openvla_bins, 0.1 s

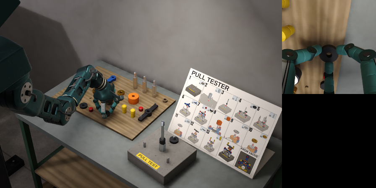R -159 82 1901, 1 79 61, -90 27 -34, 31, tips 0 -25 152, 21 12 152, -20 12 152. Base. Camera 1271, -1 -79 -61

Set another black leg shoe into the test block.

141 131 116 128 131 130 28 128 128 128 128 128 128 128 128 128 128 128 128
